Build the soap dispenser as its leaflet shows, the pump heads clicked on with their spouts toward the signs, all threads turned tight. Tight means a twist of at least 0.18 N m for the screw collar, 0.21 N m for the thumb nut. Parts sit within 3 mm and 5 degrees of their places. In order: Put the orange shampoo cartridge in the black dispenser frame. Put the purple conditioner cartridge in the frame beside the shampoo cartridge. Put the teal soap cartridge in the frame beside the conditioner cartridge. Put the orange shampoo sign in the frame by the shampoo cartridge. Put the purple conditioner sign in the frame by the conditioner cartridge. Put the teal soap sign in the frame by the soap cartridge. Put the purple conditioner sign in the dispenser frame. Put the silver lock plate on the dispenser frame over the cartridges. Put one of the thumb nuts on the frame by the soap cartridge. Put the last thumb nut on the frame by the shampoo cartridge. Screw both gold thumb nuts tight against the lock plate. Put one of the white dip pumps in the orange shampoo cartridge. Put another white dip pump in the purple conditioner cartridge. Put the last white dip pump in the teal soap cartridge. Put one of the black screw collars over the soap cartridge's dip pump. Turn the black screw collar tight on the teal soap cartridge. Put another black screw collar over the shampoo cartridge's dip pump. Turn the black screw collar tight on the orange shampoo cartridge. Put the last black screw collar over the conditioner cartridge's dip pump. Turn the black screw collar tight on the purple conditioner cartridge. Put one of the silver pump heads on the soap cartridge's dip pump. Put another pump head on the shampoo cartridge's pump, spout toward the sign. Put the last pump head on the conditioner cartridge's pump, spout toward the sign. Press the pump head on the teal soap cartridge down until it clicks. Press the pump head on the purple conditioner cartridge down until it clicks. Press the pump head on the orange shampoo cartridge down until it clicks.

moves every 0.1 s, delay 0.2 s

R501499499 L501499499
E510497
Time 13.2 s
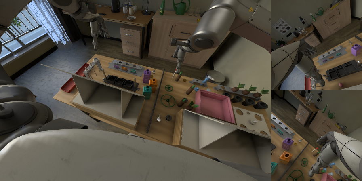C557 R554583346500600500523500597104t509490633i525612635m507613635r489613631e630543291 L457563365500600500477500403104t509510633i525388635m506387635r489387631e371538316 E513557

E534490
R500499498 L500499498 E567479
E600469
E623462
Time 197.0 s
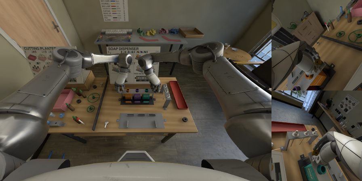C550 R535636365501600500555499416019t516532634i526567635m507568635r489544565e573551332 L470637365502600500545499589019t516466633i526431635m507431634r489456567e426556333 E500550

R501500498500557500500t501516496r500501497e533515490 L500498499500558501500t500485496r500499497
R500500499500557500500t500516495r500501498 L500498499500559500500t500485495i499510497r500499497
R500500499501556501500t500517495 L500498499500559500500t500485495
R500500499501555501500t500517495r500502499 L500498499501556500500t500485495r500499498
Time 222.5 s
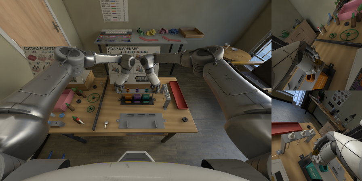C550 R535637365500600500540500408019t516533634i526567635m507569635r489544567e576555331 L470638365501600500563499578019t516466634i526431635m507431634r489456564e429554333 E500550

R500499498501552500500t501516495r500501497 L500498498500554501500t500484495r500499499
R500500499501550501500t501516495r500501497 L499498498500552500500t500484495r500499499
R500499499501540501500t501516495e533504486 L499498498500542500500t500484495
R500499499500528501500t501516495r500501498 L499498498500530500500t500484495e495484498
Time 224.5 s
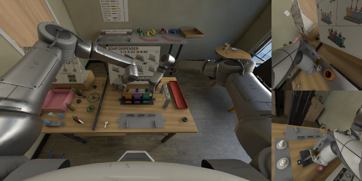C550 R535637365500600500428500431020t516533634i526567635m507569635r489546560e601561322 L470637365500600500593500463020t516467634i526431635m507431635r489454560e428536334 E500550

R499500499501471499500t500499500i500501500m500501500 L499499499500471500500t500500499i500499499m500499499
R499500499501459499500i499501500m500501500 L499500499500458499500t500500499i500499500m500499500
R499499499500451499500t499497500i499504500m500504500 L498500499500450499500t500503500i500496500m500496500
R498499499500448499500m500505500 L498500499500448500500
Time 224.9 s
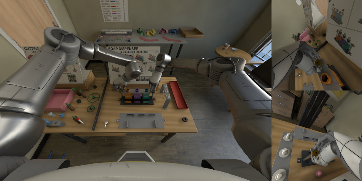C550 R535637365499600501454500411024t515530634i526570635m507571635r489546560e595561325 L470636365500600500600500497023t515469634i526430635m507429634r489454560e430540334 E500550

R499498498500448499500t500498500i500503500 L499500499500448500500r500500501
R500498498500449498500m500501500 L500499498500448500500t500502500r500502505
R500499498500449498500r500499501 L499499498500448500500i500499500r500503507
R499499498500449499500t500499500r500498505 L499500499500448499500r500503507
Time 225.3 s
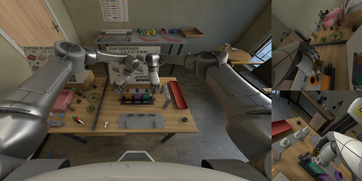C550 R536637365498600500528501404030t515528634i525574635m507576636r489546560e580557330 L470637365500600500573500569030t515472634i526426635m507426635r489454560e431550334 E500550

R499498498500448499500r500498506e486478503 L499500499501448499500r500501506
R500498498500448499500r500499506 L498500499501448500500r500500504
R500498498500449499500 L498499498500447500500
R500499498500450499500r500499503 L499499498500447499500r500500502
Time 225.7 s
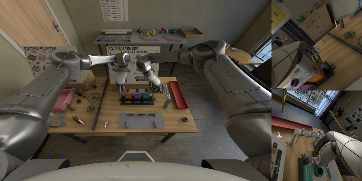C550 R535637365499600500587501450031t515528634i525574635m507575635r489544565e573549332 L470637365499600500503500600031t515473634i526426635m507426635r489457569e423559332 E500550

R500499498501455499500t500499500m499500500r500499503 L500499498501454499500r500500501e459504485
R500498498500466500500r500499503 L500499498501465499500
R501498499500479500500i500501500 L501499498501478499500
L501500499501490499500
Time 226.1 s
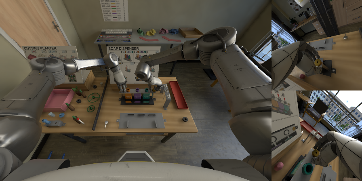C550 R536637365500600500598500518031t515527634i525574635m507575635r489543569e574539332 L469636365499600499436500577031t515473634i526426635m507426635r489457571e406562327 E500550

Rr500500501
R501500499
R501500498500500500500
hold
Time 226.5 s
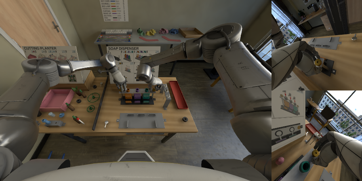C550 R535637365500600500595500530032t515527634i525575635m506575635r489543571e575536332 L469636366500600500426500567031t515473634i526426635m507426635r489457571e400562325 E500550

hold
R500499499
L501500498
L502500498
hold
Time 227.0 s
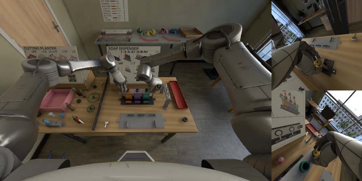C550 R535637365500600500595500530032t515527634i525575635m506575635r489543571e575536332 L469636365500600500426500568031t515473634i526426635m507426635r489457571e400562325 E500550

hold
hold
R501499499500502500500t500502501i500497500m500496500 L500499499500501500500t500497500i499503500m500502500
R501499499500503500500t501504501i500495500m500495500 L500499499500503500500t501496500i499504500m500504500
R500499499500503500500m500495500 L501499498500504500500i500504500
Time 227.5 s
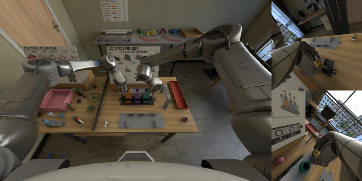C550 R535637365500600500595500530032t515527634i525575635m506575635r489543571e575536332 L470637365500600500426500568031t515473634i526426635m507426635r489457571e400562325 E500550

R500499499500504500500t501506500i500495500m500495500 L501499498500505500500t501497500i500504500m500504500
R501499499500510500500t500502500i500499500m500499500 L500499499500510500500t500501500i500504500m500504500
R501499499500517500500t501508498i500497499m500497498r500500499 L500499499500517500500i500504500
R501499499501531500500t501514496i499495498m500494497r500500497 L501499499500532500500t500497500i500501500m500501500
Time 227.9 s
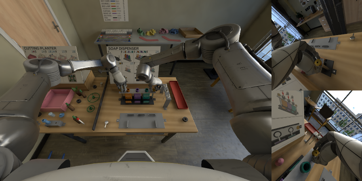C550 R535637365500600499597500525023t515530635i525570635m506570636r489543571e575537332 L470637365500600500430500572024t515470634i526430635m507430635r489457571e401562325 E500550

R501500499501544500500t502518494i499492498m500492497 L501499499500546501500t501489498i499504499m500503499r500499498
R501500499500550500500t501518494m500491497r500500497 L501499500500552501500t501483495i499507497m500506497r500500497
R501499499500551500500t501518495i499492498m500490497r500500497 L501499499500553501500t501483495i498509497m500507497r500500497
R501499499501551501500t501518495r500500497e500522500 L500498498501554501500t501484495i498511497m500509497r500500497
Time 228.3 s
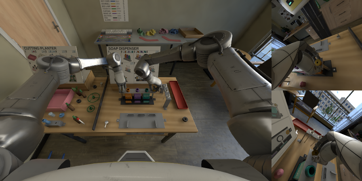C550 R535637365500600500598500481020t516533634i525568635m507569635r489543569e573543333 L470637365501600500469500595021t515468634i526431636m507431635r489457571e413562330 E500550

R501499499501551501500t501517494r500500497 L500498498501554501500t501484495r500500497
R501500499500551501500t501518494m499490496r500501497 L500498498500553501500t501484495r500500497
R501500499500551500500t501518494r500501497 L500498499500554501500t501483495r500500497
R501500499501551500500t501518495r500501497 L500498499501554501500t501483495r500499497
